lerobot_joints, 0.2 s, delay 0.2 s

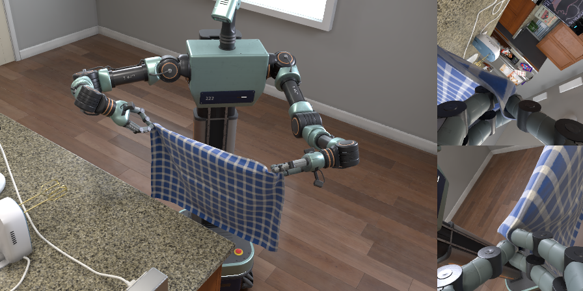R joints 17 82 101 142 -100 51, 376 -335 1214, -17 81 -56, 86 -15 -49, 0, tips 0 -4 144, 12 9 145, -12 5 148. L joints 66 4 45 83 -91 152, 704 42 1235, 9 -99 -14, 66 -5 75, 0, tips 0 4 146, 12 -6 148, -12 -3 147. Torso joints 739. Camera 1742 -362 2061, -81 17 -56, 17 98 6
{"right_j1.pos": 16.9, "right_j2.pos": 81.6, "right_j3.pos": 101.4, "right_j4.pos": 142.3, "right_j5.pos": -100.3, "right_j6.pos": 51.1, "right_grip.pos": 0, "right_thumb_x.pos": 0.0, "right_thumb_y.pos": -4.2, "right_thumb_z.pos": 144.2, "right_index_x.pos": 11.5, "right_index_y.pos": 9.4, "right_index_z.pos": 145.3, "right_middle_x.pos": -11.5, "right_middle_y.pos": 5.3, "right_middle_z.pos": 148.0, "left_j1.pos": 66.1, "left_j2.pos": 3.7, "left_j3.pos": 44.7, "left_j4.pos": 83.3, "left_j5.pos": -90.8, "left_j6.pos": 151.6, "left_grip.pos": 0, "left_thumb_x.pos": 0.0, "left_thumb_y.pos": 4.1, "left_thumb_z.pos": 145.5, "left_index_x.pos": 11.5, "left_index_y.pos": -5.5, "left_index_z.pos": 148.4, "left_middle_x.pos": -11.5, "left_middle_y.pos": -2.9, "left_middle_z.pos": 146.6, "t1.pos": 738.7}

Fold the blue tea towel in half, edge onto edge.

{"right_j1.pos": 18.5, "right_j2.pos": 83.3, "right_j3.pos": 94.9, "right_j4.pos": 136.7, "right_j5.pos": -101.8, "right_j6.pos": 43.7, "right_grip.pos": 0, "right_thumb_x.pos": 0.0, "right_thumb_y.pos": 4.6, "right_thumb_z.pos": 140.2, "right_index_x.pos": 11.5, "right_index_y.pos": 5.6, "right_index_z.pos": 143.7, "right_middle_x.pos": -11.5, "right_middle_y.pos": -7.3, "right_middle_z.pos": 142.1, "left_j1.pos": 65.3, "left_j2.pos": -0.2, "left_j3.pos": 46.1, "left_j4.pos": 78.8, "left_j5.pos": -84.7, "left_j6.pos": 151.2, "left_grip.pos": 0, "left_thumb_x.pos": 0.0, "left_thumb_y.pos": -9.2, "left_thumb_z.pos": 138.8, "left_index_x.pos": 11.5, "left_index_y.pos": 7.9, "left_index_z.pos": 142.2, "left_middle_x.pos": -11.5, "left_middle_y.pos": 7.2, "left_middle_z.pos": 141.8, "t1.pos": 738.8}
